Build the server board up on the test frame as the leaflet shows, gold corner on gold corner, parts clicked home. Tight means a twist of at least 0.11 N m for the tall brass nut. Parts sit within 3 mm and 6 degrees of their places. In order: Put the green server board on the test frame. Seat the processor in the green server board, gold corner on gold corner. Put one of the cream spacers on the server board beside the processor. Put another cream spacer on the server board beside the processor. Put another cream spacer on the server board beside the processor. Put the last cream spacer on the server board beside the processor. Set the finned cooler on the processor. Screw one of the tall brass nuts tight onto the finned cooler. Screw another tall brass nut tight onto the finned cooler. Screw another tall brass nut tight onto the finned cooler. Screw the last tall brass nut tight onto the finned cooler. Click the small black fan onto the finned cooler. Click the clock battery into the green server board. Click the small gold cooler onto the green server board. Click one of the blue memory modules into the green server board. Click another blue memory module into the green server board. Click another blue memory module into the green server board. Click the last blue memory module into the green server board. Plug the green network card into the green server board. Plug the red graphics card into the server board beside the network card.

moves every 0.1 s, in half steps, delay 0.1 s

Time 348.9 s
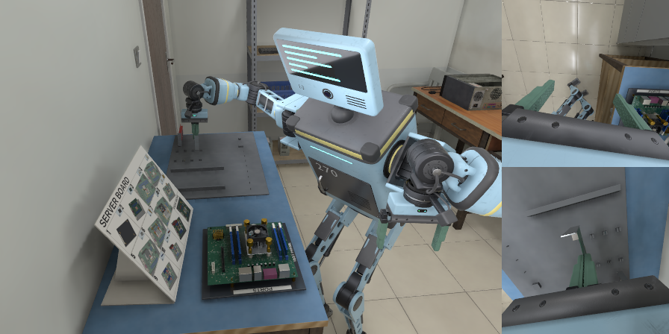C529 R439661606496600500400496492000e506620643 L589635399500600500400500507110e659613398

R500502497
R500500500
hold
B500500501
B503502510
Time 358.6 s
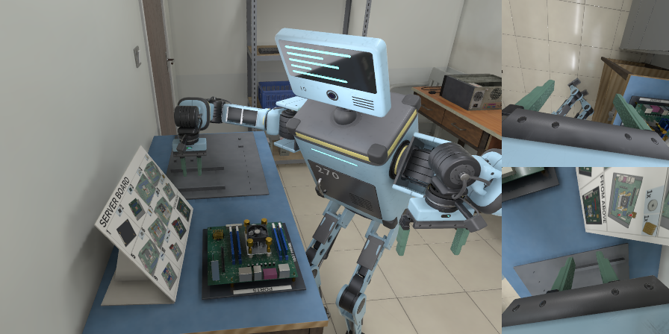C529 R447655523499600499401499490040e465623597 L599635395500600500400500499110e669612400

R467502606
R469502607
R467502608
R467504608
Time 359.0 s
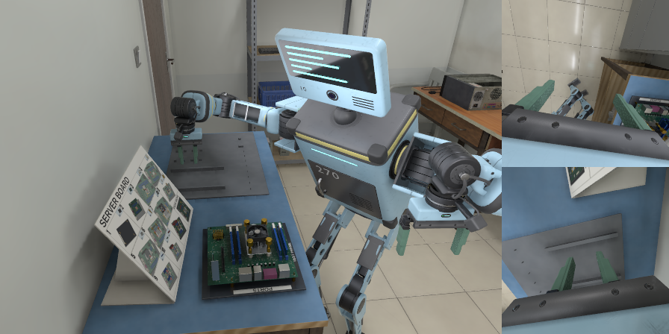C529 R441656547499600499401499490040e476623614 L599635395500600500400500499110e669612400

R467506608
R469510607
R469512601501502502500
R471516594e535504531
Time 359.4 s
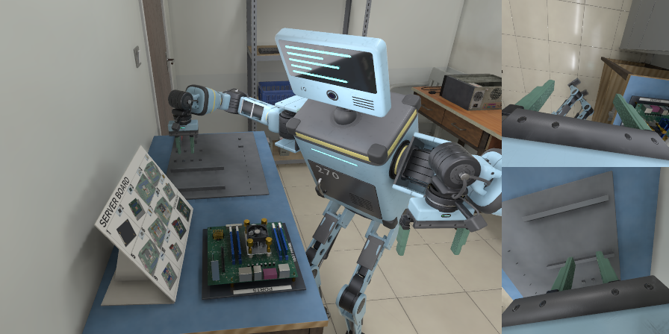C529 R434657570499600499401499490040e487623624 L599635395500600500400500499110e669612400

R476518582
R484520554
R492518528
R496510511
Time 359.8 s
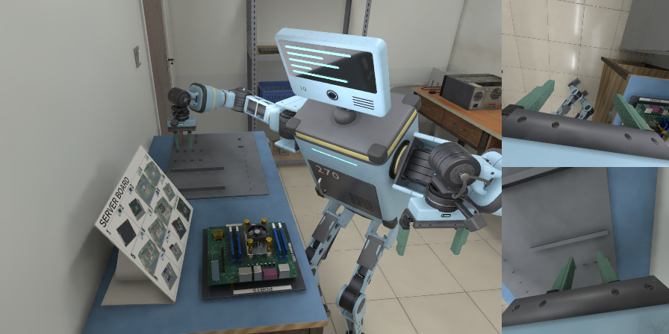C529 R430662585499600500400499491040e491623628 L599635395500600500400500499110e669612400

hold
hold
hold
B497497500
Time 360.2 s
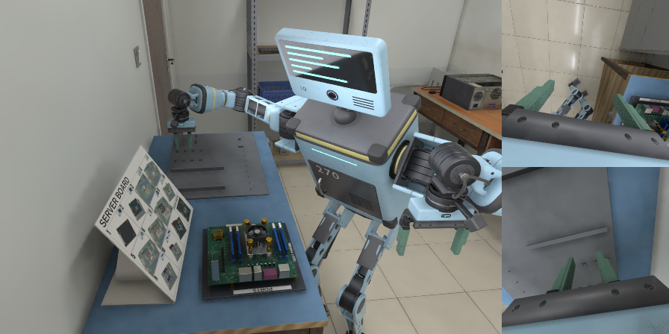C529 R429662586499600500400499491040e492623628 L599635395500600500400500499110e669612400

B491490501
B483482502
B477476502
B474473502
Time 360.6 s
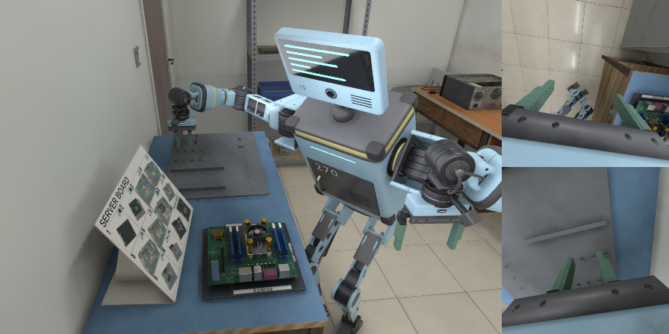C529 R429662594499600500400499490040e491623637 L599635404500600500400500498110e669612409

B476474502
B481480502
B489489501
hold
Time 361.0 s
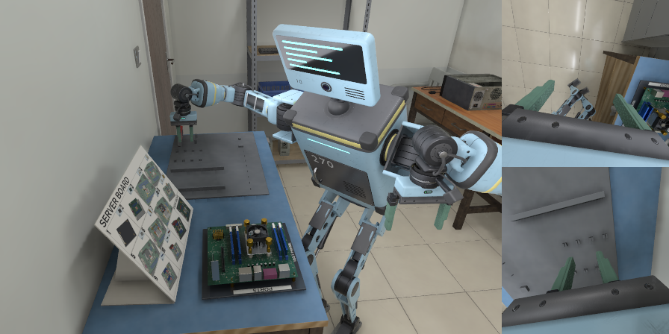C529 R428663607499600500401499490040e490623649 L599634418500600499400500498110e670612422

hold
hold
hold
hold
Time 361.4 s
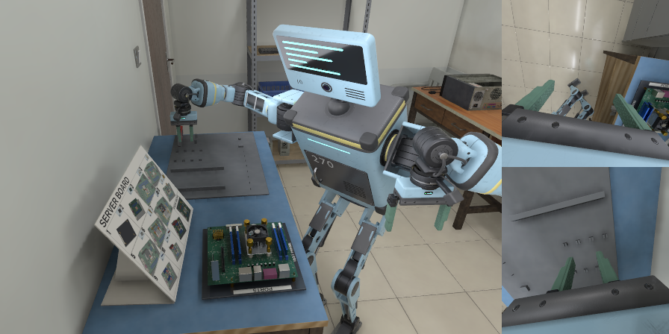C529 R428662606499600500401499490040e490623649 L599635416500600500400500498110e670612421

hold
hold
R497492508
R493486522
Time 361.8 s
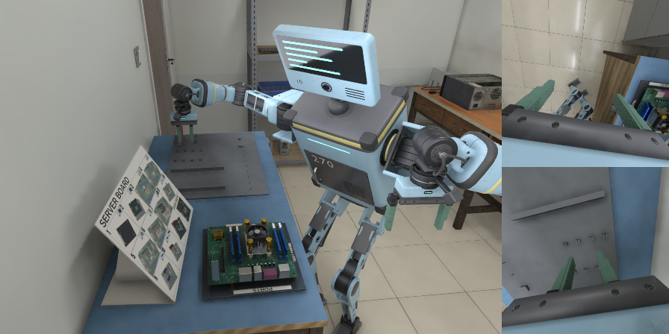C529 R428662606499600500401499490040e490623649 L599635416500600500400500498110e670612422

R485484547
R477486574
R470490593500500503500
R466496601e512502508
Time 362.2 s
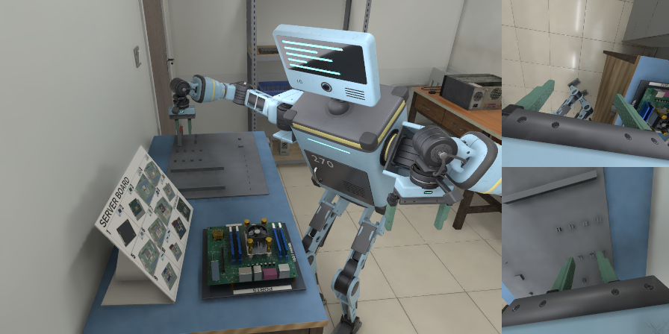C529 R423659621498600499401498490040e492622650 L599635416500600500400500498110e670612422

R465498605501500504500e503504503
R466502604
R466508604501502504500
R466514601
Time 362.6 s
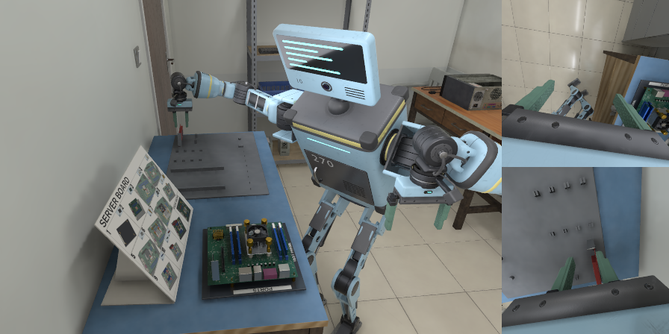C529 R417659641496600499401496490040e493623651 L599635417500600500400500498110e670612422

R472522583
R479530558
R488530535
R495524515501500502500
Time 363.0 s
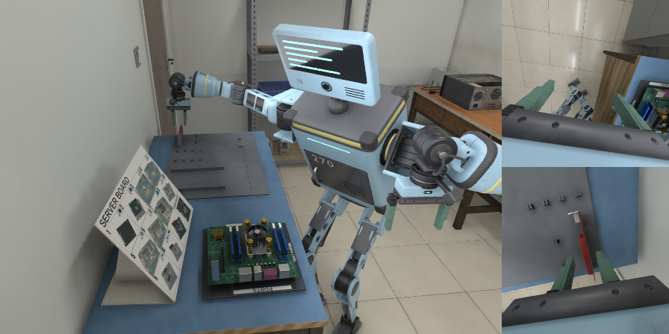C529 R412665658496600499401496491040e489622648 L599635417500600500400500498110e670612422

R498514504
hold
hold
hold
R499508498
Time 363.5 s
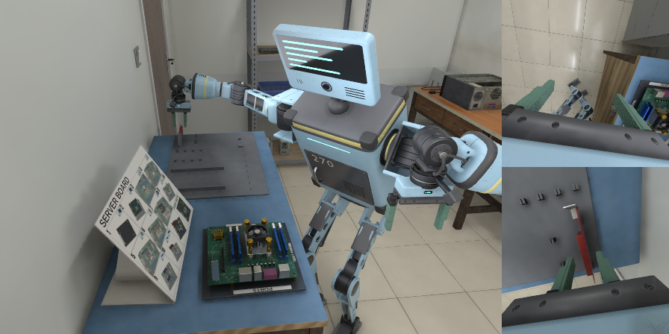C529 R411667658495600500401495491040e489622648 L599635417500600500400500498110e670612422

R499518498499498498500e497510497
R500526500
R500530500
R500526500
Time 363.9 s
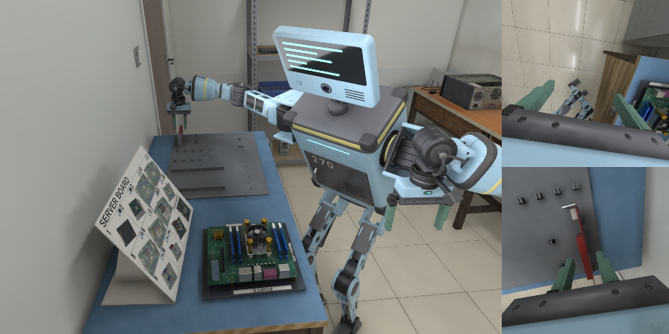C529 R411671658496600499401496490040e489624648 L599635417500600500400500498110e669613421

R500522500
R500512500
hold
hold
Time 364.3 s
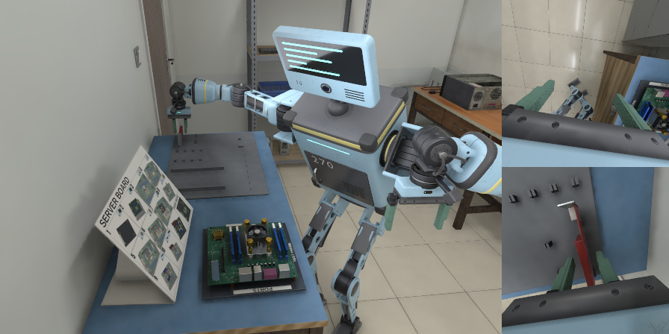C529 R411675658496600499401496490040e489624648 L599635417500600500400500498110e669613421

R500500500500500500460
hold
R500500500
hold
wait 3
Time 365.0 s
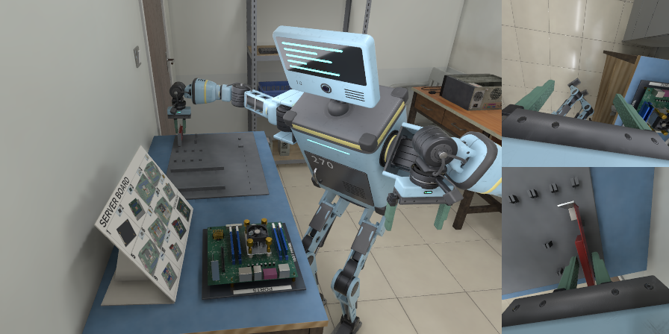C529 R411675658496600499401496490014e489624648 L599635417500600500400500498110e669613421

hold
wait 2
R500496500
R500492500
R500486500
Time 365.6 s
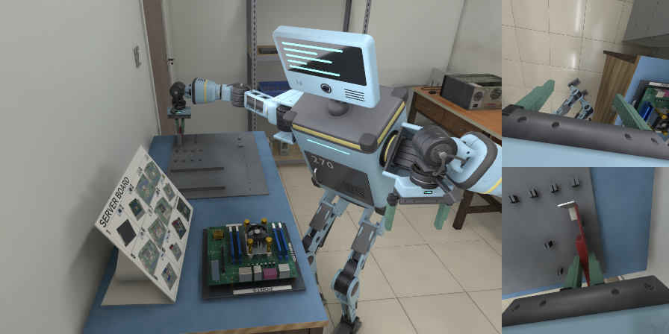C529 R411674658496600499401496490013e489624648 L599635417500600500400500498110e669613421

R500484500
R500480500
R500478500
R503476495
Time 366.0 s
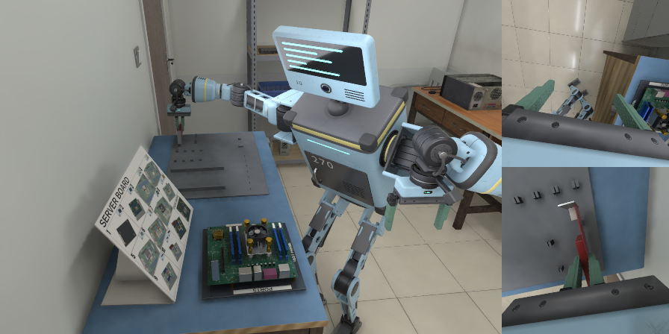C529 R411670658496600499401496490013e489623648 L599635417500600500400500498110e669613421

R505474485
R515472463
R525472438e523502517
R534476417e523506517
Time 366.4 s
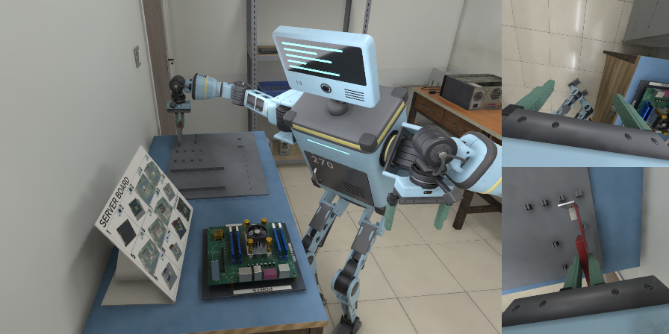C529 R414665652496600500401496490013e492623650 L599635417500600500400500498110e669612422

R538480403e520504514
R542486399e514502509
R541488398499500498500e507500505
R541492398e499502498
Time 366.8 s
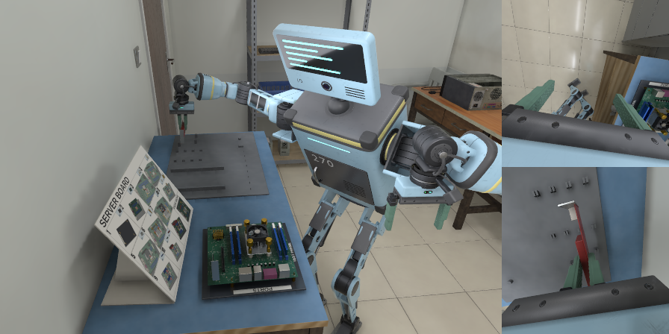C529 R422661632495600500401495490013e496623653 L599635416500600500400500498110e670611422

R541494395e493502495
R540496396e482502489
R538494395499500498500e476500484
R538498395
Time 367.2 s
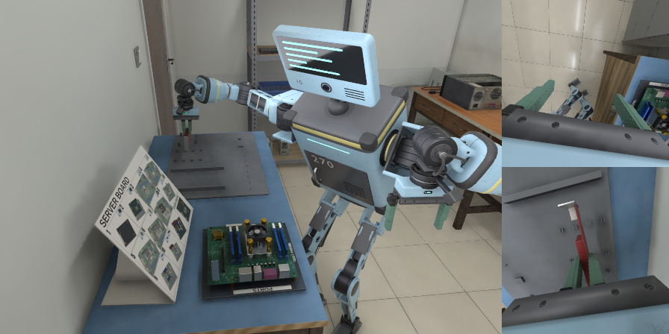C529 R430660609496600500401496490013e493624651 L599635417500600500400500498110e669612422

R538498398
R538498398
R537498396
R535500397499500498500
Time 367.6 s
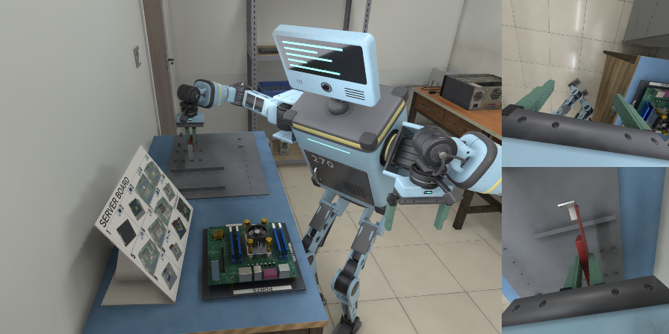C529 R438659587496600500401496490013e484623644 L599635417500600500400500498110e669612422

R535500397
R535500397499498498500
R537500396
R535500397
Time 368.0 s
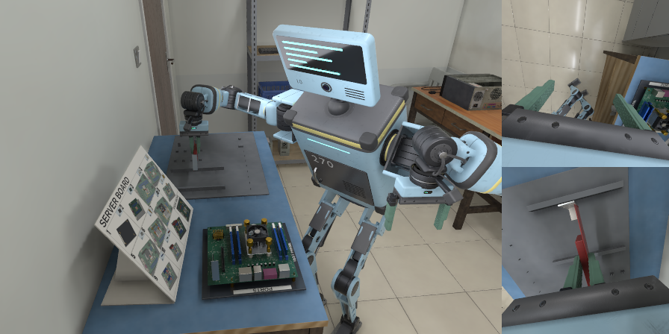C529 R446659564497600500401497489013e472624632 L599635417500600500400500498110e669612422

R535500397
R534498396500500497500
R534498396e455488406
R531500396
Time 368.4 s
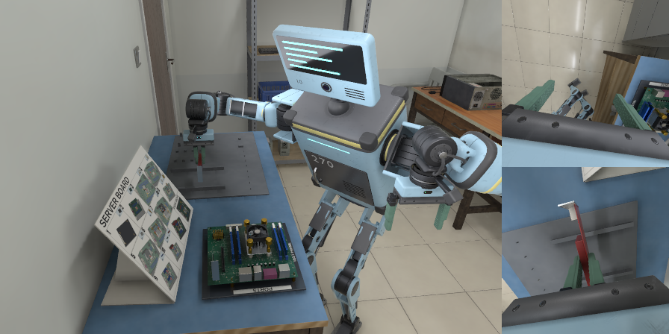C529 R453659541498600500401498489013e461624612 L599635417500600500400500498110e669612422

R531498399
R532500397
R531500396
R531500396
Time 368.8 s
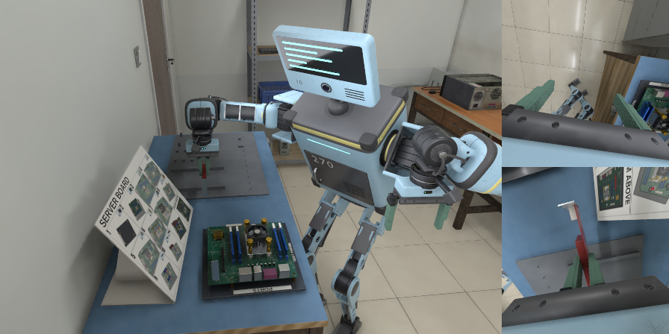C529 R460659519498600500401498489013e456623590 L599635417500600500400500498110e669612422

R531500396
R530500397
R531502396
R528502396e521490397
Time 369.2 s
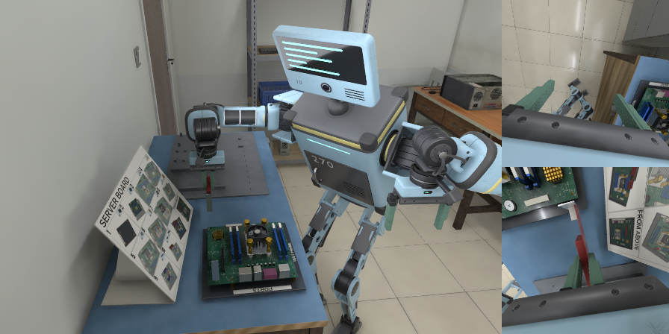C529 R466659496498600500401498489013e457623566 L599635417500600500400500498110e669612422

R528502393e528488398
R528500396e535490400
R527502397e542494405
R525502398e550490406
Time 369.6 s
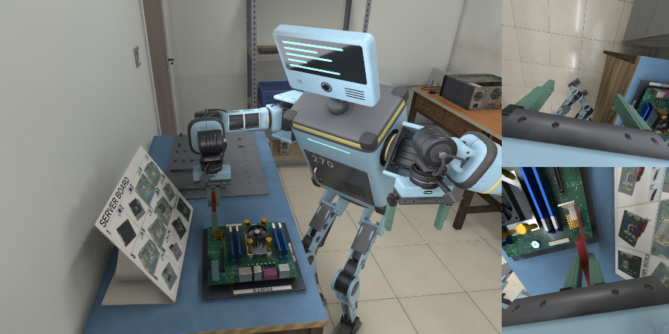C529 R472660472499600500401499489013e465621544 L599635416500600500400500498110e669612422

R524504397500498500500
R525506395
R524508400
R517506416
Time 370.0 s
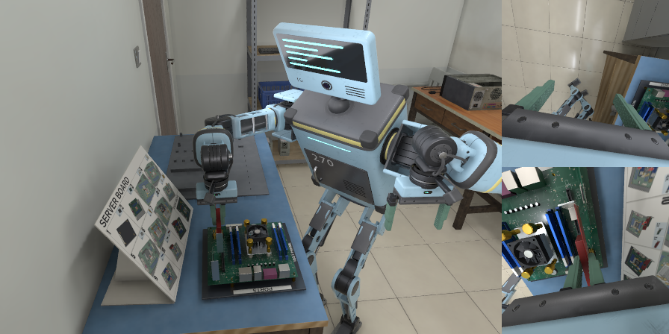C529 R478662450499600501401500489013e481619522 L599635416501600500400501498110e670611422

R513508436
R507510457
R503510473
hold
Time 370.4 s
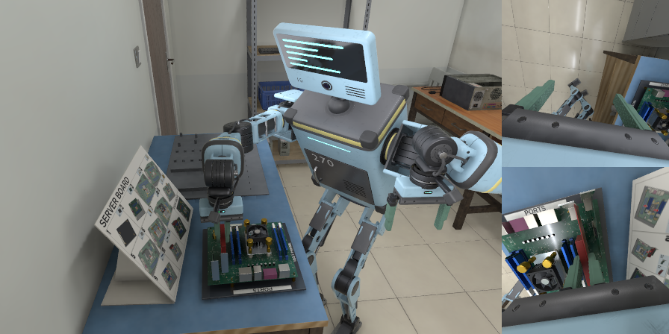C529 R481664437499600501401499489013e494618511 L599635416500600500400500498110e670611422

R499502498
hold
hold
hold
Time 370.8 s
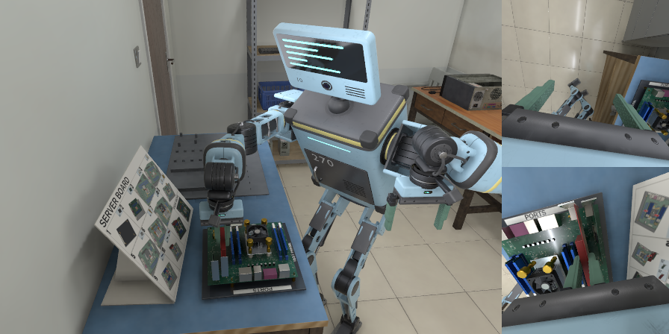C529 R481664436499600500401499489013e494619511 L599635416500600500400500498110e670611422

R503502500499500498500
R505504503497500500500
R504506502
R501508502
R500508500
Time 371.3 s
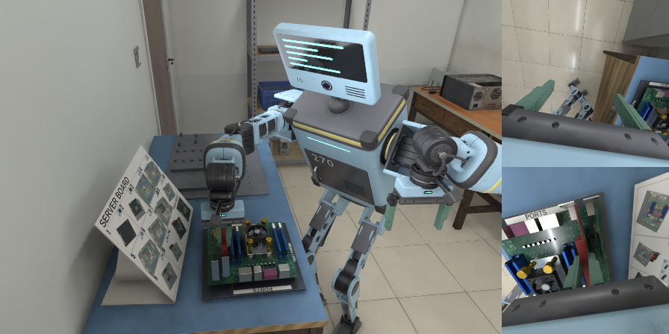C529 R482665436499600499401499488013e492619513 L599635417500600500400500498110e670611422

R500512500
R500516500
R500520500
R500524500
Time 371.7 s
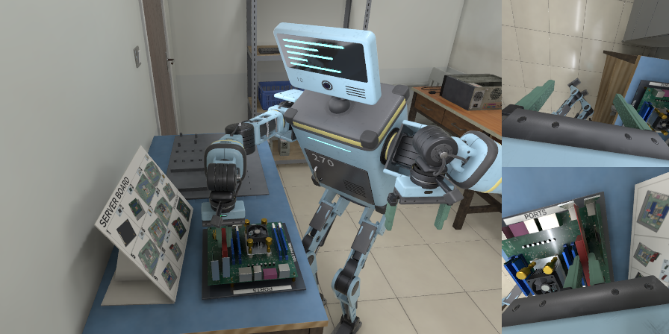C529 R482665436498600499401498488013e492619512 L600635417500600500400500498110e670611422

R499528498
R499500498500500500500
R497500500500500497500
hold
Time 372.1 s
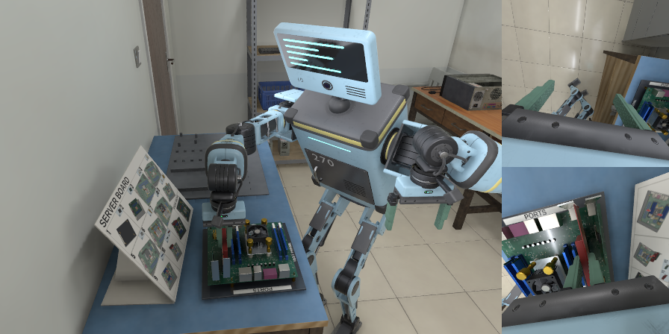C529 R482665436498600500401498488013e492619512 L599635416500600500400500498110e670611422

hold
hold
hold
hold
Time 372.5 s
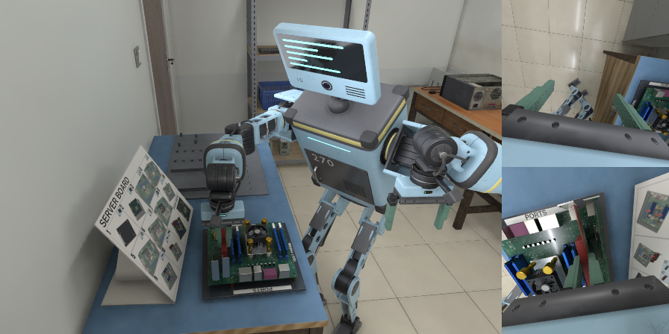C529 R482665436499600499401499488013e492619513 L599635417500600500400500498110e670611422

R501502502502502499500
R501502502502502496500
R501504502
R501508502
R503514500
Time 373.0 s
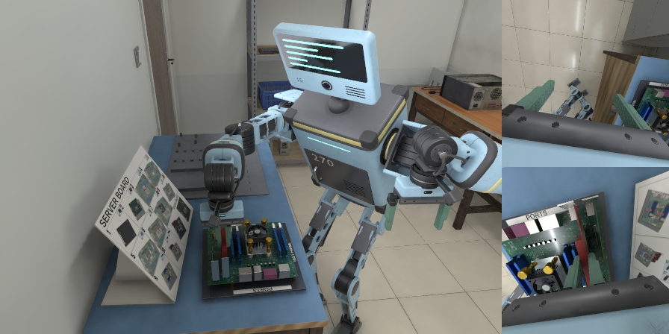C529 R482665436500600499401500489013e492620513 L599635417500600500400500498110e670611422

R501518502
R501524502
R501528502
R501532502
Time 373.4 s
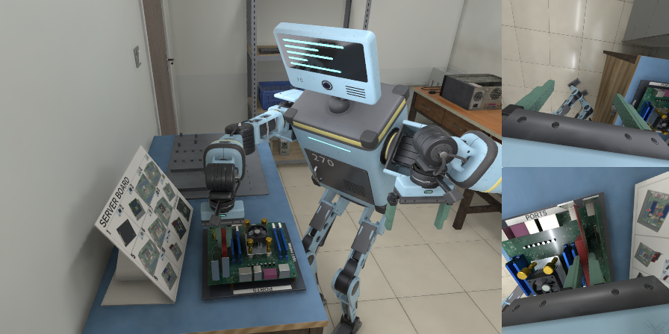C529 R482665436499600499401499489013e492620513 L600635417500600500400500498110e670611422

R499502498502500499500
R496494498502500499500
hold
hold
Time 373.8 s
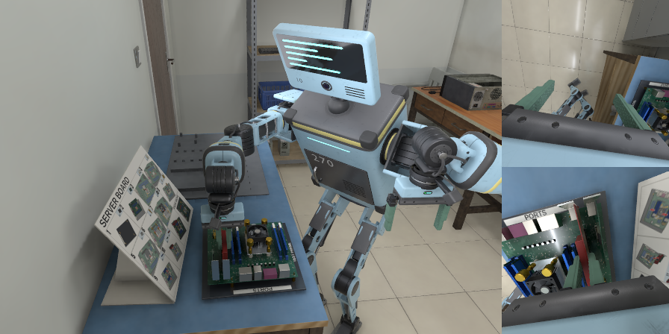C529 R482667436500600499401500489013e492620513 L599635416500600500400500498110e670611422

hold
hold
R501490502502500499500
R501492502
R501494502
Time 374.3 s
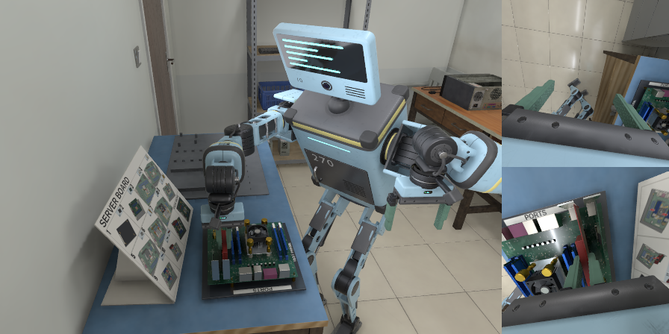C529 R482667436500600499401500489013e492620513 L599635416500600500400500498110e670611422

R501496502
R501496502
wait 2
R500498500500500500500
hold
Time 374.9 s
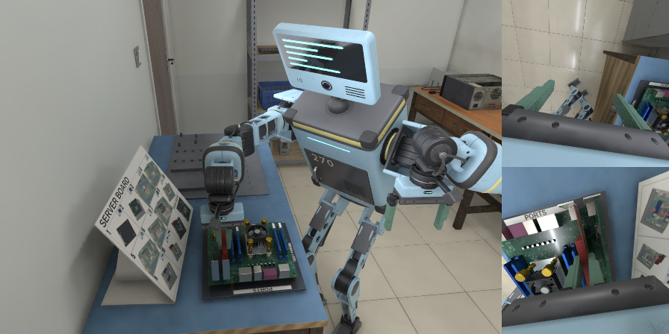C529 R482667436501600499401501489013e492621513 L599635416500600500400500498110e670611422

hold
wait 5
R500500500500500500523
hold
hold
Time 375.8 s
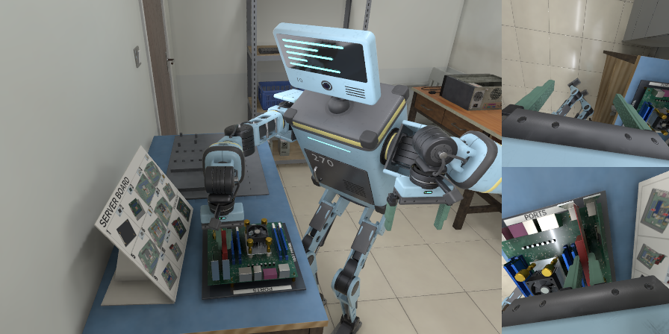C529 R482667436501600499401501489021e492621513 L599635417500600500400500498110e670611422

hold
R500498500
R501484502
R500466503
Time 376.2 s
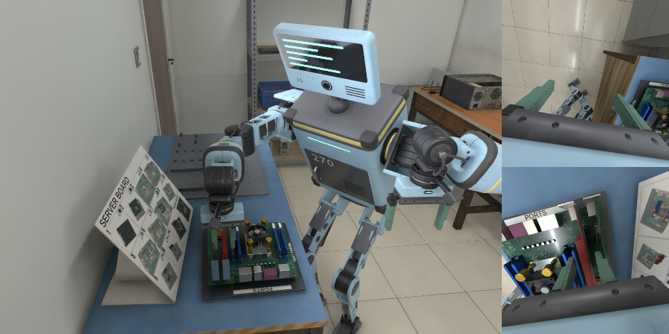C529 R482667436501600499401501489036e492620512 L599635416500600500400500498110e670611422

R494442505
R485426513503500500500
R464424532
R444434552
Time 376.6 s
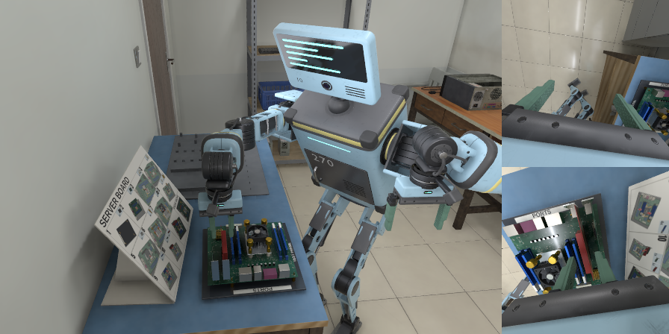C529 R480653439501600500401501489036e491612514 L599635416500600500400500498110e670611422

R433456572
R435474584
R440484592
R451490599e427488601
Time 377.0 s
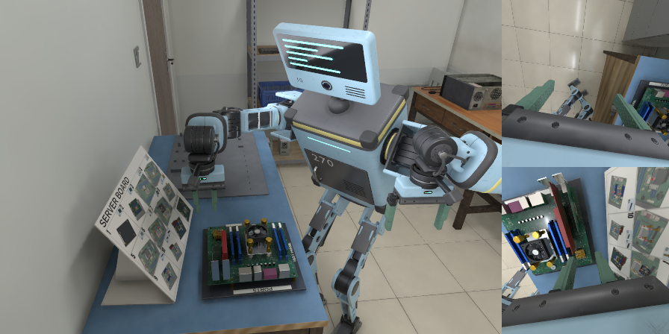C529 R466644455500600500401500489036e474610531 L599635417500600500400500498110e670611422

R466492604e434476610
R481492609e446484611 Le500498500
R498492610e456492610
R511498613e467490608
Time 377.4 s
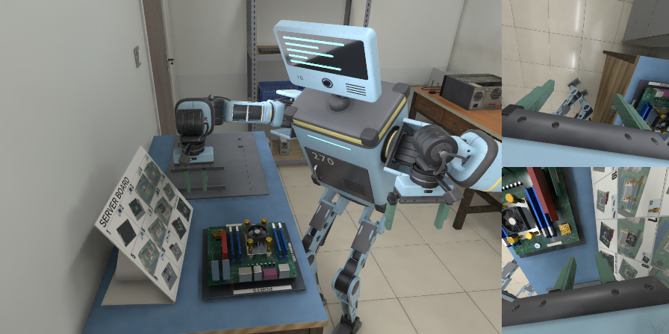C529 R460643478500600500401500489036e462607555 L599635417500600500400500498110e670611422

R524488606e477482605
R534496603503502500500
R537498582
R531506560
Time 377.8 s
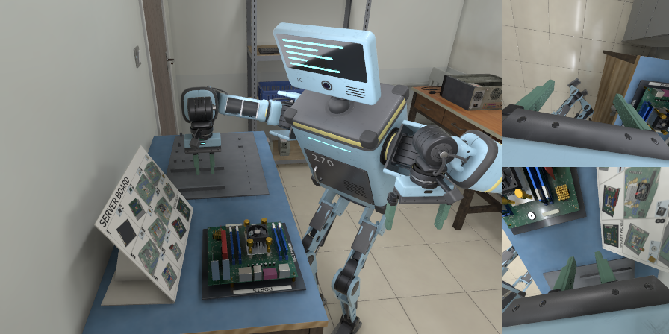C529 R466641501499600500401499490036e458606576 L599635417500600500400500498110e670611422

R523508538
R514508522
R506506510
hold
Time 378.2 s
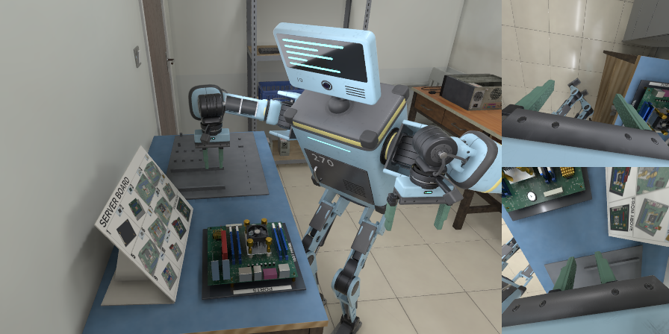C529 R470643509499600500401499490036e457607582 L599635417500600500400500498110e670611422

hold
hold
hold
hold
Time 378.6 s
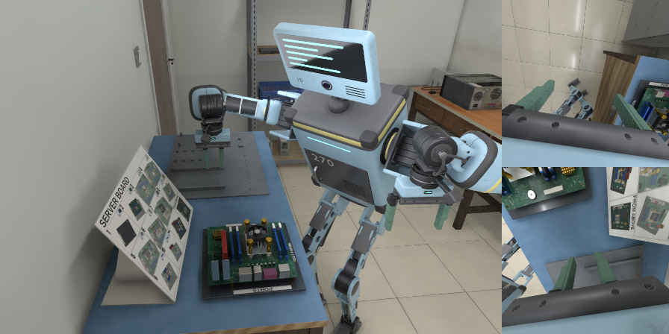C529 R470643509500600501401500490036e457607582 L599635416500600500400500498110e670611422

hold
hold
hold
hold
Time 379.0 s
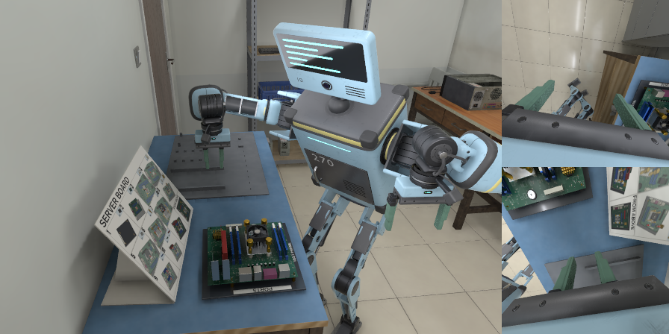C529 R470643509500600501401500490036e457607581 L599635417500600500400500498110e670611422

done
